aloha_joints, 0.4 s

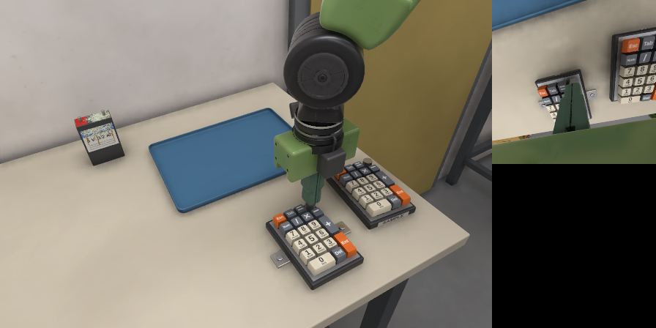R joints -4 29 124 0 28 50, 684 39 36, 0 0 -100, -73 -69 0, 0. Torso joints 551. Base. Camera 655 434 452, 24 -72 -65, -96 -28 -5
[-0.062, 0.500, 2.161, -0.003, 0.480, 0.878, 0.00, 0.551, 0.000, 0.000, 0.000]

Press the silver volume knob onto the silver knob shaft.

[-0.062, 0.507, 2.166, -0.003, 0.468, 0.878, 0.00, 0.551, 0.000, 0.000, 0.000]
